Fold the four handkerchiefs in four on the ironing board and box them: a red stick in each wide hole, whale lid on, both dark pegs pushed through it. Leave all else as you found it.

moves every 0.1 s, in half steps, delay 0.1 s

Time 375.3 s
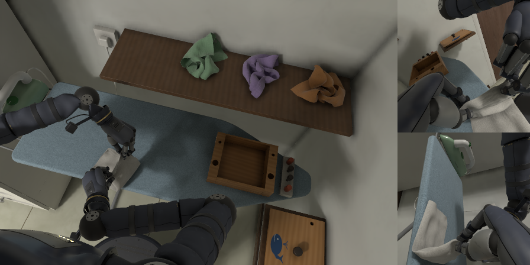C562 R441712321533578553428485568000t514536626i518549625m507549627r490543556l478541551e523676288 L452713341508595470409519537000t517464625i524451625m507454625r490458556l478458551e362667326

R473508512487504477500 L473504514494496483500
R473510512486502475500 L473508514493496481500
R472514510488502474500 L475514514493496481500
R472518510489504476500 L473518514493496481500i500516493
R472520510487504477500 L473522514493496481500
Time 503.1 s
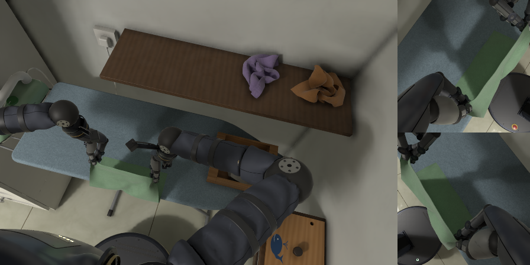C562 R481713321491579439478558579000t515541624i525547625m507549627r490543556l478542551e555628293 L430713334479580444445443439000t518455624i521445627m505461620r490457556l478458551e348657328

R507530525493498498500 L506528528493502505500
R507530523493498498500e480512520 L506530528493502505500e528502511
R505530524493498498500e479512518 L505530526495502504500
R504532522494498500500e478518517 L505532524495500504500
R505532519494498500500 L505534519495500504500
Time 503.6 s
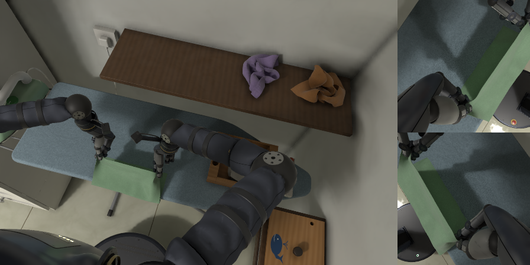C562 R483721328492575434477563574000t515541624i525547625m507549626r490543556l478542551e549633298 L432721341474575439447437444000t518454624i521445627m505461620r490457556l478458551e356658330

R504534518495498498500 L504534518497502503500
R503534514495500498500 L503534514497502503500
R502530510496500500500 L502532510495500504500
R503528507496498500500 L502526506
R501522504496498500500 L501520504497500503500
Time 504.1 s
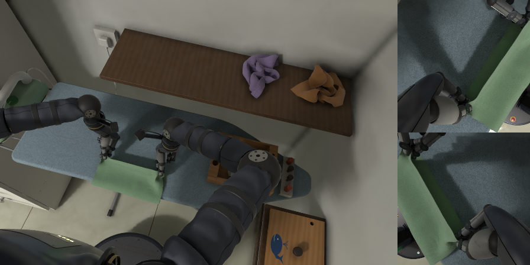C562 R483730332494571430476567570000t515541624i525547625m507549626r490543556l478542551e544639301 L433729345472572436449433447000t518454624i521445627m505461620r490457556l478458551e362661330

R501514502 L501516502
R501506502
L500502500500502500500
hold
hold
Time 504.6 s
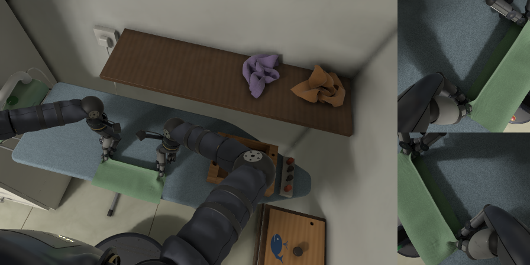C562 R484732332494570429476568569000t515541624i525547625m507549626r490543556l478542551e543640301 L433732345471571436449432448000t518454624i521445627m505461620r490457556l478458551e364662330

hold
R500498500t503521491i496491496m498489493r500500501 L498496501t499482492i499518493m500499500r500500501l500500501
R500494500t501509496i498502500m499499496r500498503l501498502 L498494501t498495497i501509497m501490503r500500503
R500492500t500495499i499511501m499510498r500498506l500499505 L500492500t496509500i501495500m501480505r500502507l501501504
R500492500t500490500i499512500m499513499r500498509l500498505 L500492500t496514500i498491499m501479504r500503508l501502505
Rt500488501i499512499m499512500l500499504 Lt496516501i498491498m501480504r500502506
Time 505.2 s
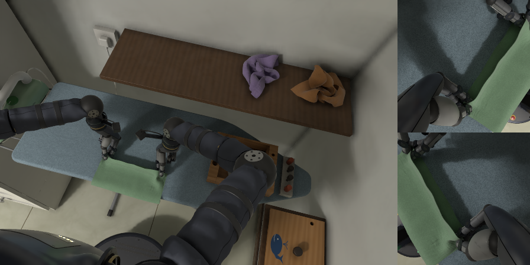C562 R484730332494570429476568569003t515538623i524555626m506557624r490540561l478540555e543639301 L433730345470571436449432448002t516460624i524443626m506445624r490459562l478459555e363661330

Rt500492501i500510499m500507501l500500502 Lt498511501r500501503
Rt500497500i500505500m500502500r500500502l501500502 Lt499503500i499497500m500497500r500500502l500500502
Lm500501499
Rt500501500i500499501m500499500l501500502 Li500501500l500500502
Li500501500m500502500
Rl500500501
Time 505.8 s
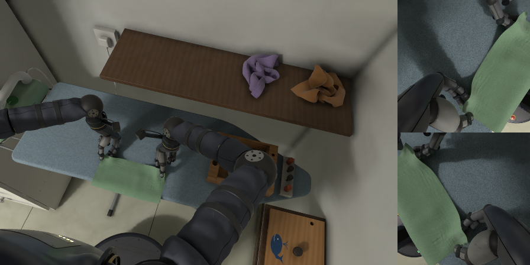C562 R484730332494570429476568569017t515531624i524563626m506563625r490540566l479539559e543639301 L433730345470571436449432448017t514469624i523437625m506437625r490460566l478460559e363661331

R501500504 L501500504l501501501
R503498509 L502498510
R506498515 L501498515
R508496516 L503498518
R510496520 L501496521
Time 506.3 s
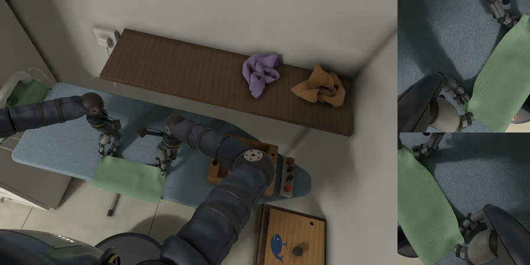C562 R485730335494570429476568569016t515531624i524563626m506563625r490540566l479539559e542639302 L433730348470571436449431448017t514469624i523437625m506438625r490460566l479461559e365661331

R510494522 L500492523
R510492520 L500490523
R509488518 L499490522
R510486515504500500500e503486503 L498488518501502497500
R508484510509500501500 L495486515502504495500
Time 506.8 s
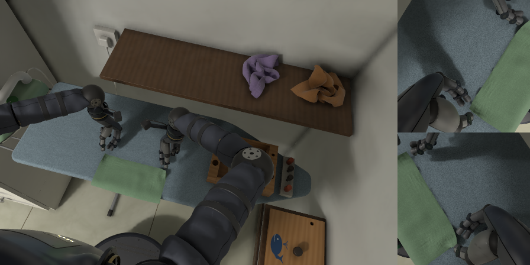C562 R487727340494571430476567570016t515531624i524563626m506563625r490540566l479539559e542638303 L433727354471571436448432448017t514469624i523437625m506438625r490460566l479461559e367659333

R508482505513498501500 L493484511504504494500
R508480505514498503500 L495482508504506494500
R510476503514498503500 L495480510504506494500
R509474501513498501500 L495478510504504494500
R506476500511500502500 L496478506504504494500
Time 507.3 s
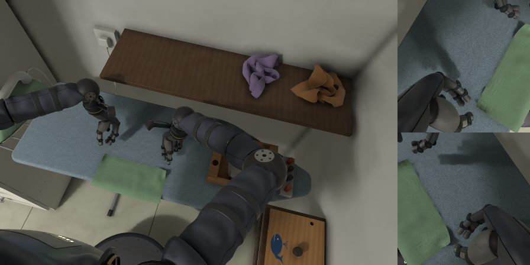C562 R490722342494579439474557578016t515531624i524563626m506563625r490540566l479539559e548633299 L432722357472575440442437448017t514469624i523437625m506438625r490460566l479461559e363657333

R504478499510500503500 L495482504502504495500
R505484496507500502500 L497486503503504497500
R503488497504500500500 L498490501
R502494499 L498494501
hold
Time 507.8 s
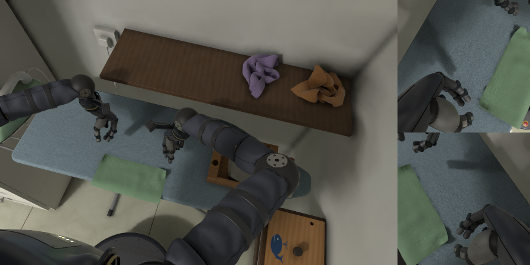C562 R491718341493583444473552581016t515531624i524563626m506563625r490540566l479539559e552631296 L431719358472577443439440448017t514469624i523437625m506438625r490460566l479461559e361656333

hold
hold
hold
R504492492508500499500t500496500i500504500m500504500 L504496499499504498500t501505500i500495500m500495500
R506486483515500501500t500489500i500510500m500511500 L506492498499508498500t501511500i500489500m500489500
R507480474520500503500m500510500 L507486497501510497500e503488507
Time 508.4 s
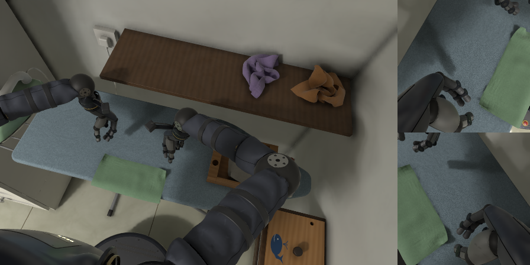C562 R491717341493585448473549583020t515530624i524564626m506564625r490540566l479539559e554630293 L431719358472577443438440450021t515472624i523435625m506435625r490460566l479461559e361656334

R507476467525500504500 L509482497501512497500
R508474465529500502500e541480449 L512482498501516497500
R507478461530500501500 L515484494501518497500
R504482460533500503500 L515484494501516497500
R504488460531500503500 L516486496501516497500
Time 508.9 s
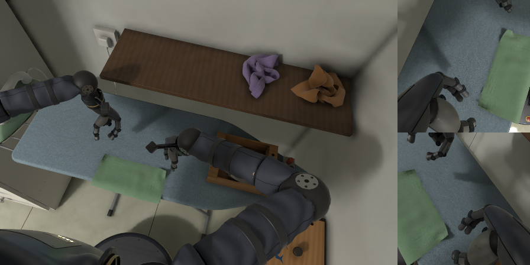C562 R493711332491595471472526593037t515521624i524572626m506573625r490540566l479539559e565627278 L434714358466578448430442458039t515480624i523427625m506427625r490460566l479461559e364653336

R504492460531500503500 L518488496499518498500
R502498459532500505500 L519492495499518498500
R502502459532498505500 L519494495499518498500
R501504457532498505500 L519494493499520498500
R498506456533500507500 L522492492499520498500
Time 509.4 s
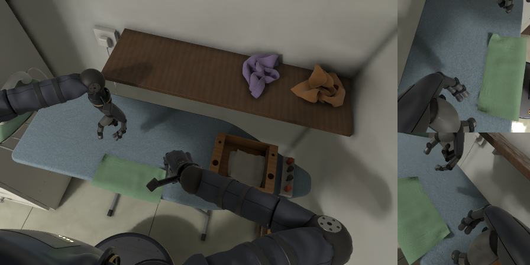C562 R494710322487599500471496596037t515520624i524572626m506573625r490540566l479539559e572633258 L439712357459579454423443471039t515480624i523427625m506427625r490460566l479461559e369652337

R498508454533500507500 L524494491499520498500
R498510454532498505500 L526494490499520498500
R498512456534498504500 L526496490499520498500
R495512459534498504500 L526496490497520499500
R494514460532498505500 L528498490497520499500
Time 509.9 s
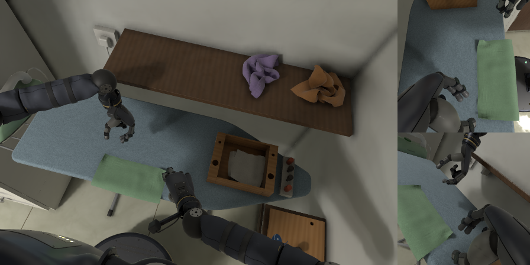C562 R493713311482594530472466590038t515520624i524573626m506573625r490540566l479539559e572639240 L445710354452579462418444487039t515480624i523427625m506427625r490460566l479461559e378652339

R492516462533498507500e493520477 L528498490499520498500
R492518467533498507500 L528498490499520498500
R489520470533498507500 L530500489500520500500
R486526469531498510500 L532500488498522501500
R486534469531496510500 L533500486497522499500
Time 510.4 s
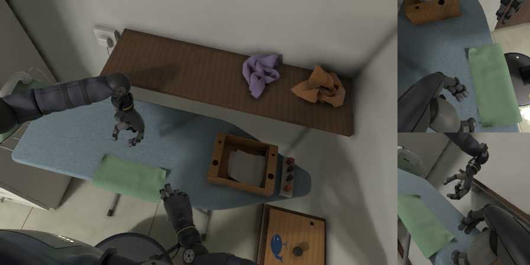C562 R491717302476580556474439575038t515520624i524573626m506573625r490540566l479539559e569647235 L453710352446579471417445504039t515480624i523427625m506427625r490460566l479461559e388652339

R487540471531496508500 L532500484497522499500
R489544476531496508500 L534500483498522501500
R491546482531496510500 L538500482498522501500
R494548489529498508500 L542500480497522499500
R493548498524498508500 L544500479497522499500e553490493
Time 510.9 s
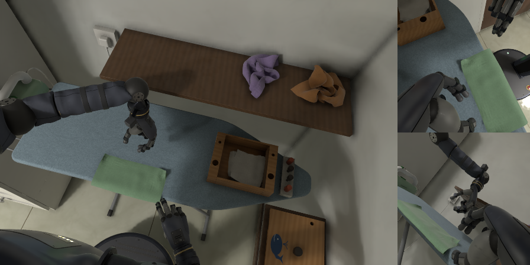C562 R487728296467558575478418553038t515520624i524573626m506573625r490540566l479539559e560663238 L463710348441579481420445523039t515480624i523427625m506427625r490460566l479461559e400651337

R489546511519498506500 L543502478498520501500e553482493
R486540520514500503500 L539504479498518501500e550480492
R488532519508502504500 L532506482497514499500e540488492
R491524516505502502500 L523504487499508498500
R495512508 L512502493500504500500
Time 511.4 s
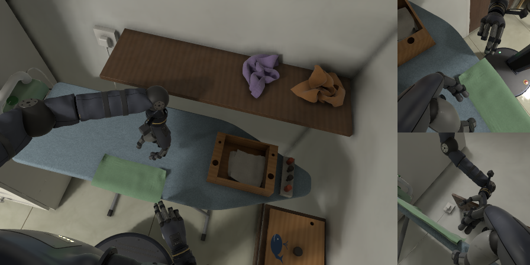C562 R485738300464544582482410541038t515520624i524572626m506573625r490540566l479539559e550675242 L473711343439578489425446537039t515480624i523427625m506427625r490460566l479461559e412648335

hold
R500500500
hold
hold
R495498510
R491494521
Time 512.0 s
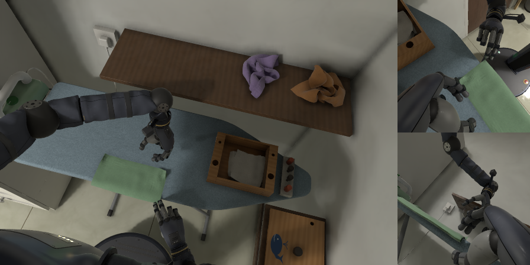C562 R484739301465544583482410540038t515520624i524572626m506573625r490540566l479539559e550676242 L474711342438578490425446538039t515480624i523427625m506427625r490460566l479461559e413647335

R488494526
R488494526
R488492526
R489494523
R494496513
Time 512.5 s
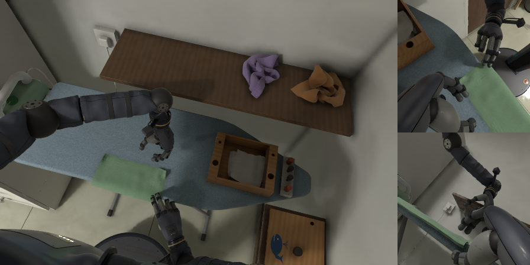C562 R481737308465544583483410540038t515520624i524573626m506573625r490540566l479539559e549676245 L474711342438578490425446538039t515480624i523427625m506427625r490460566l479461559e413647335

hold
R500500500
hold
R500500500t500505500i500495500m500496500
Ri500494500
R501498497498498501500t500505500i500494500m500495500
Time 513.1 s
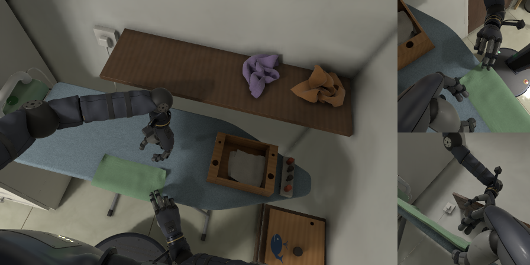C562 R481737309465544583482410540031t515524624i524569626m506570625r490540566l479539559e549676245 L474711342438578490425446538039t515480624i523427625m506427625r490460566l479461559e413647335

Rt500504500i500494499m500495500
R501498497500500500500t500504500i500494499m500495500
R499496498t500504500i500494500m500495500
R499496498t500504500m500495500
R499498498t500504500i500496500m500495500
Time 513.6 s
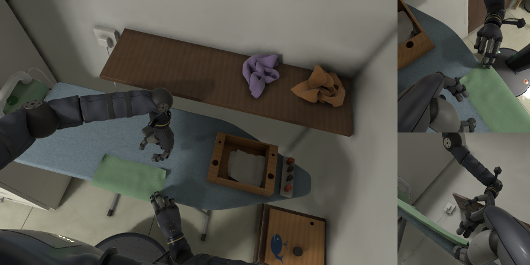C562 R481736308464544582482410540018t515529624i524561626m506563625r490540566l479539559e550676245 L474711342438578490425446538039t515480624i523427625m506427625r490460566l479461559e413647335

R501498497t500504500i500494500m500495500
R500498496t500504500m500495500
Rt500504500i500495500m500495500
R499498498t500505500i500494500m500495500
Rt500505500i500494500m500495500
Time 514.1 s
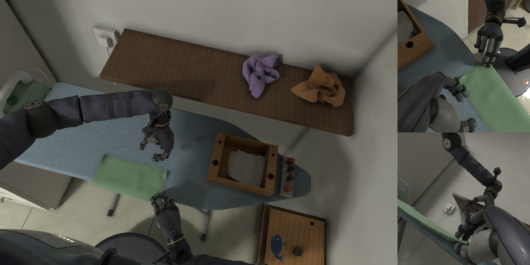C562 R481736308464544582482410540004t515535624i524554626m506556625r490540566l479539559e550675245 L474711342438578490425446538039t515480624i523427625m506427625r490460566l479461559e413647335

Rt500505500i500493499m500495500
Rt500505500m500495500
Rt500506500m500494500
Rt500507498i499496499m500496498
Rt502518494i497492497m499491495r500500498l500500499
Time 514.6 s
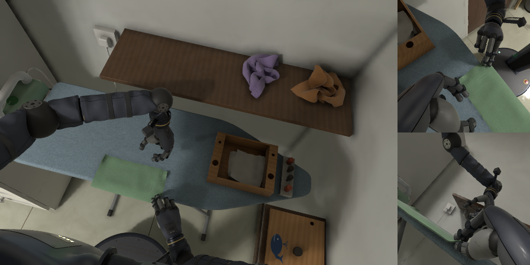C562 R481736308464544582482410540000t515536626i525548625m507552627r490540566l479539559e550675245 L474711342438578490425446538039t515480624i523427625m506427625r490460566l479461559e413647335

Rt503528488i495488495m498486492r500500497l500500497
Rt504531487i494487494m498484491l501500497
Rt504530487r500500497
Rr500500497l501501498
Ri494490495l500500498
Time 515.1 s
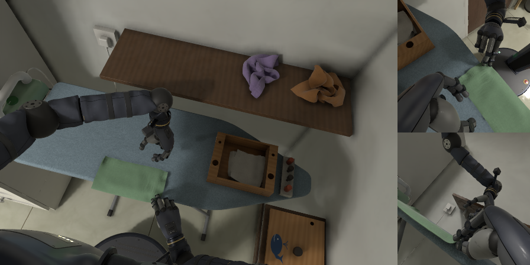C562 R481736308464544582482410540000t513538625i526546624m506552627r490540562l479540556e550675245 L474711342438578490425446538039t515480624i523427625m506427625r490460566l479461559e413647335

Rr500500497l500500498
R501496502501500502500r500500497l500500498
R501490502503500503500l500501498
R499486503505502502500r500501497l500501498
R496482501507502502500l500501498
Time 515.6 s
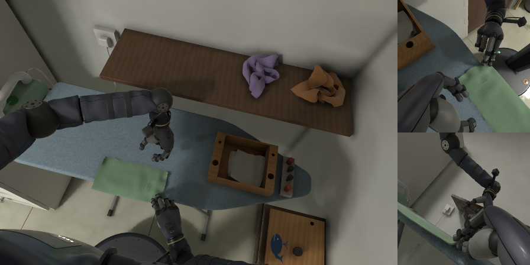C562 R481734308464542583484409539000t513539625i525546624m505552626r491540558l479541553e550675245 L474711342438578490425446538039t515480624i523427625m506427625r490460566l479461559e413648335

R496478501508502504500
R497476503508502504500r499501499l500501499
R496476506508502504500
R495478508508502504500r499502499
R495478508510502503500
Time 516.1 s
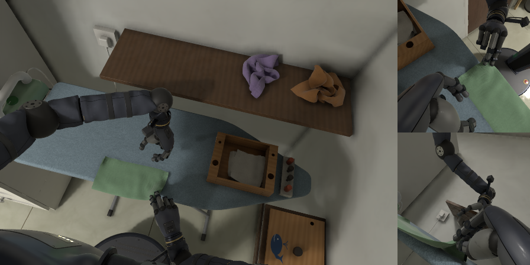C562 R480728309464535587487406532000t513539625i525546624m505552626r490542556l478542551e550675245 L474711342438578490425446538039t515480624i523427625m506427625r490460566l479461559e413647335

R493478509510502503500
R492480512508502504500
R492482512508500504500
R493484511508500504500
R495486510505502502500
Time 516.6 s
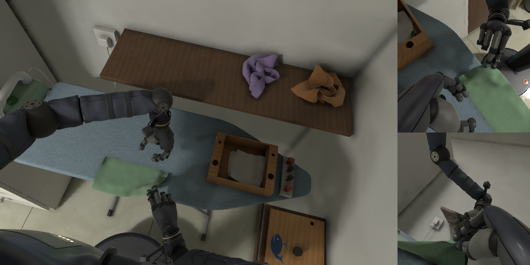C562 R478722312464527590491404525000t513539625i525546624m505552626r490543556l478542551e549676246 L474711342438578490425446538039t515480624i523427625m506427625r490460566l479461559e413647335

R495490508503502503500
R496494506503500501500
hold
hold
hold
L506500493500502500500
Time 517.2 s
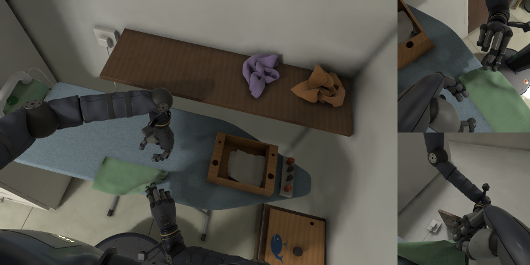C562 R477720314465525590492403523000t513539625i525546624m505552626r490543556l478542551e549676247 L474711342438578490425446538039t515480624i523427625m506427625r490460566l479461559e413647335

L515500488501506497500
L523502483503510497500
L528502479503512497500
L529504474503512497500
L530508472503514497500
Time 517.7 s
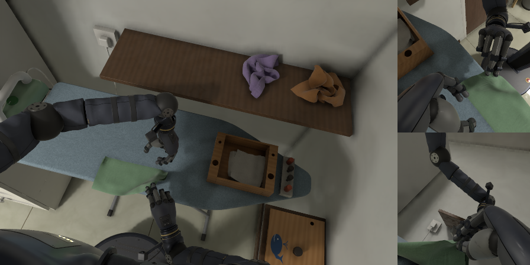C562 R477720314465525590492403523000t513539625i525546624m505552626r490543556l478542551e549676247 L480711338440580496427447543039t515480624i523427625m506427625r490460566l479461559e418648332

L530512472503516497500
L528514472505518496500
L526518473504520494500
L520524473504520494500
L512530476504518494500
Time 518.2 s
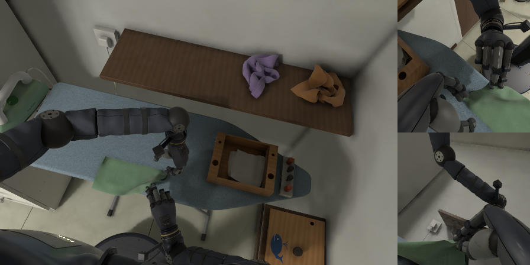C562 R477721314465525590492403523000t513539625i525546624m505552626r490543556l478542551e549676247 L487716331443582509433448553039t515480624i523427625m506427625r490460566l479461559e425650327

R498498501 L506534481505514496500
L501536485503508497500
L498538488
L497534491
L497530491
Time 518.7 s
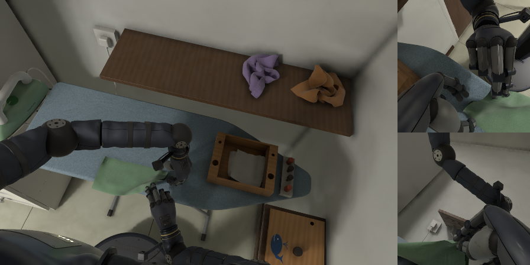C562 R477720314465525590492403523000t513539625i525546624m505552626r490543556l478542551e549676247 L488725327446583516436448557039t515480624i523427625m506427625r490460566l479461559e425654324

L496522495
L497516497
L499508498
hold
hold
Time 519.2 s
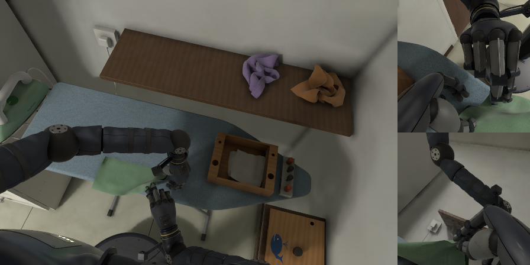C562 R477720314465525590492403523000t513539625i525546624m505552626r490543556l478542551e549676247 L488730326447583516436448557039t515480624i523427625m506427625r490460566l479461559e425656323

L494500500
L487500500e490496512
L482500503
L480500503498502501500
L479502506
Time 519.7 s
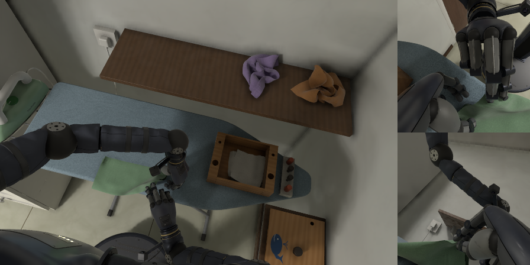C562 R477720314465525590492403523000t513539625i525546624m505552626r490543556l478542551e549676247 L485730326447583516436448557039t515480624i523427625m506427625r490460566l479461559e422656325

L481500507
L483500511
L486500514
L492500518
L496500518
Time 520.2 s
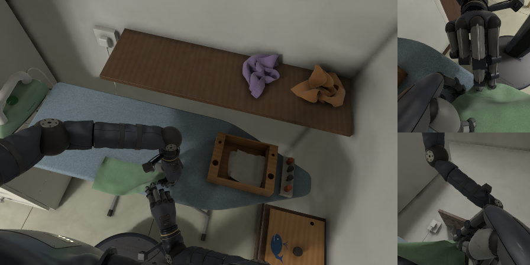C562 R477720314465525590492403523000t513539625i525546624m505552626r490543556l478542551e549676247 L481730329446583516437448558039t515480624i523427625m506427625r490460566l479461559e418656327

L499500515
L502500510
L502500506
hold
hold
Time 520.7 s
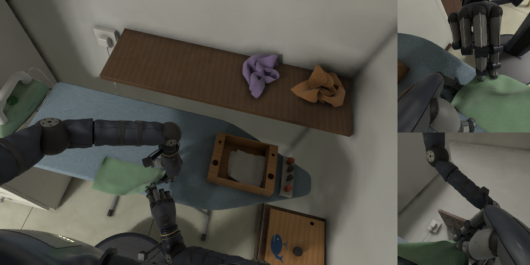C562 R477720314465525590492403523000t513539625i525546624m505552626r490543556l478542551e549676247 L481730332446583516437448558039t515480624i523427625m506427625r490460566l479461559e419656327

hold
L502500499t500495500i500505500m500505500
L505500496
L507500495i500505500m500505500
L505502496t500497500i500505500m500505500
L506502498t500497500i500505500m500505500
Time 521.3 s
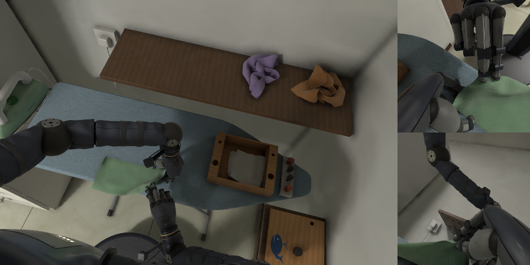C562 R477720314465525590492403523000t513539625i525546624m505552626r490543556l478542551e549676247 L482730331446583516437448558028t515475624i523432625m506433625r490460566l479461559e420656327

L506502498i500505500m500505500
L505500496t499497500i500505500m500505500
L505500496t499497500i500505500m500505500
L505500496502500499500t500497500i500505500m500505500
L506502498t500496500i500506500m500505500
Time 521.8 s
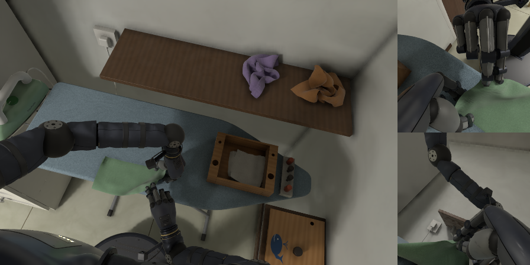C562 R477720314465525590492403523000t513539625i525546624m505552626r490543556l478542551e549676247 L483731331446583516437448558016t515471624i524440626m506440625r490460566l479461559e422656326

L506502498t500496500i500506500m500505500
L505500496t500496501i500506500m500505500
L503500497t500496501i500506500m500505500
L502500499t500495500i500506499m500506500
Lt500493500i500507499m500506500
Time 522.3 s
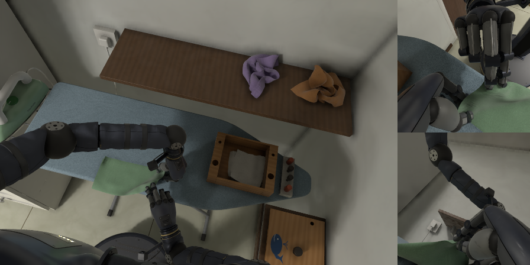C562 R477720314465525590492403523000t513539625i525546624m505552626r490543556l478542551e549676247 L485731330447583516437448557002t515465625i524449626m506448626r490460566l479461559e423656325

Lt500493500m500506500
Lt500493499
Lt500492499m500503498
Lt501484495i498506498m499507496r500500499l500500499
Lt503475491i496510496m498512493r500500497l500500497
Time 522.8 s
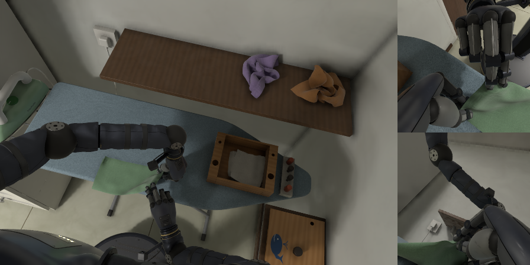C562 R477720314465525590492403523000t513539625i525546624m505552626r490543556l478542551e549676247 L485731330447583516437448557000t514463626i525452625m507450627r490460566l479461559e423656325

Lt504469486i495513494m498516491
Lr500500497
Lr500500497l501499498
Li499516493l501499498
R499500498 Lr500500497l501499498
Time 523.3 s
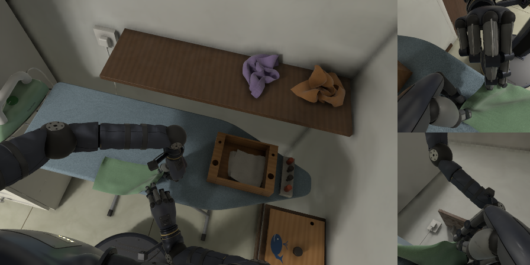C562 R477720314465525590491403523000t512539625i525546624m505552626r490543556l478542551e549676247 L485731330447583516437448557000t513463625i519450625m506451626r490460561l479460555e423656325

Lr500499497l500500498
Re500498517 Ll500500498
Re502494527 Li496514494r500499497l500500498
Re502494527 Ll500499498
R497498499499500496500 L496492501499498498500r500499498
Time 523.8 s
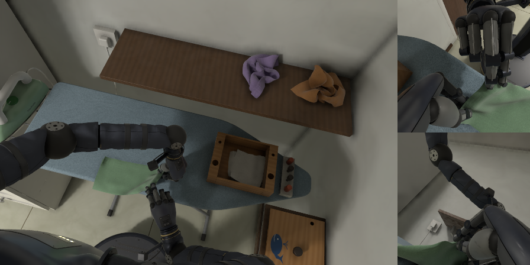C562 R477720314465525590491403523000t512539625i525546624m505552626r490543556l478542551e549675251 L485731330447583516437448557000t514462625i525453624m506451626r490459557l479460552e423656325

R497492497497500493500 L493480503496498495500i494511495
R494486496495500487500 L488470507493496492500r500499499l500499499
R490484495493500481500 L484462508491496488500r500499499
R487484494490500478500 L479458508491494486500
R483484496489500476500 L476460509490494485500r499499499
